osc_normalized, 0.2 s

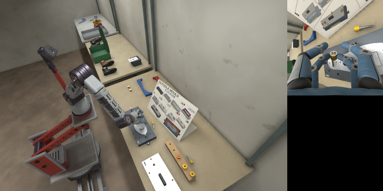R 721 -347 103, 59 46 -66, -16 -74 -65, 33, tips 18 -25 146, 18 24 146, -18 12 147, -18 -22 149. Base. Camera 529 -1062 1035, 23 68 -69, 90 -42 -11

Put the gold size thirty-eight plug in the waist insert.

[0.036, 0.007, 0.002, -0.213, -0.319, -0.012, 0.47, 0.000, 0.000, 0.000, 0.000, 0.000, 0.000, 0.000, 0.000, 0.000, 0.000, 0.000, 0.000, 0.000, 0.000, 0.000]
